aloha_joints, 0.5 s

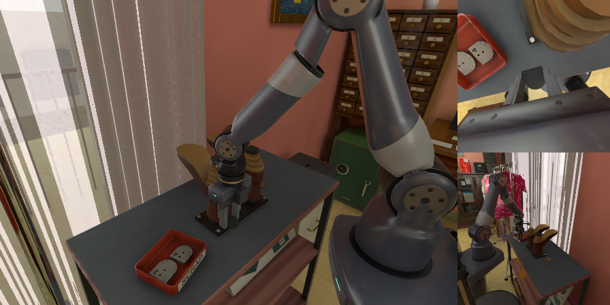R joints 7 36 106 -1 37 26, 431 -49 97, 1 -1 -100, -55 -84 0, 36. Torso joints 538. Camera 351 488 570, 14 -88 -45, -98 -17 3
[0.127, 0.631, 1.854, -0.011, 0.650, 0.458, 0.33, 0.538]

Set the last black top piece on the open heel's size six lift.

[0.247, 0.435, 1.735, -0.010, 0.972, 0.345, 0.00, 0.538]
